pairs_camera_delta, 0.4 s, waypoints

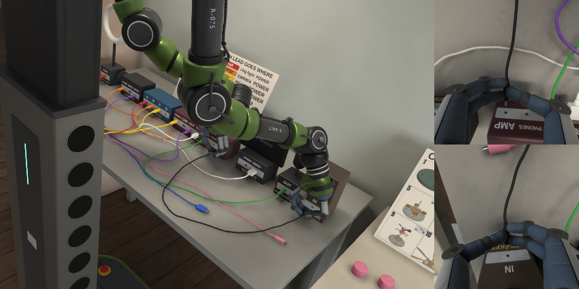R 251 204 1158, -21 80 56, -75 -50 44, 0, tips 0 -8 127, 12 9 131, -12 9 131. L -20 32 1344, -16 88 44, -69 -42 58, 0, tips 0 8 127, 12 -9 131, -12 -9 131. Base. Camera 742, 18 -85 -50

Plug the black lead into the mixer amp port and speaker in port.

R: position x=+4 y=-1 z=+4 rotation rx=+0.0 ry=-0.1 rz=-0.2 thumb thumb_x=+0 thumb_y=+11 thumb_z=-5 index index_x=+0 index_y=-16 index_z=-12 middle middle_x=+0 middle_y=-16 middle_z=-12 | L: position x=+5 y=+1 z=+7 rotation rx=+0.0 ry=+0.3 rz=-0.1 thumb thumb_x=+0 thumb_y=-14 thumb_z=-10 index index_x=+0 index_y=+15 index_z=-10 middle middle_x=+0 middle_y=+14 middle_z=-9 | base forward=+0 left=+0 turn_left=+0.0
